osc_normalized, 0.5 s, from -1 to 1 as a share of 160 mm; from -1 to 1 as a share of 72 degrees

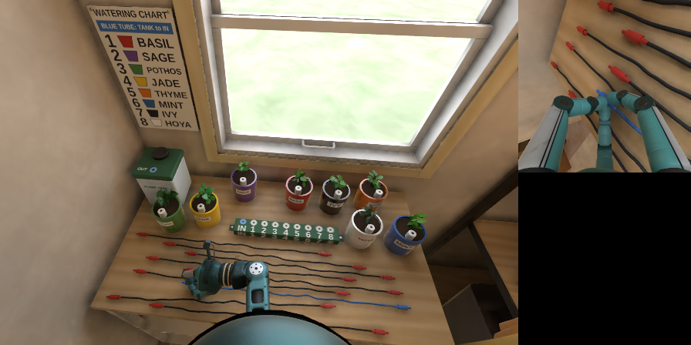R 349 253 29, 0 69 -72, 1 -72 -69, 2, tips 0 -5 144, 10 6 150, -10 6 150. Base. Head 6 48. Camera 109 10 852, 66 7 -75, 11 -99 0

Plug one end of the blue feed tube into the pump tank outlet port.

[0.355, 0.159, 0.521, -0.066, -0.271, 0.191, 0.68, 0.000, 0.000, 0.000, 0.000, 0.000, 0.000, 0.000, 0.000, 0.000, 0.000, 0.000, 0.000, 0.000, 0.000]
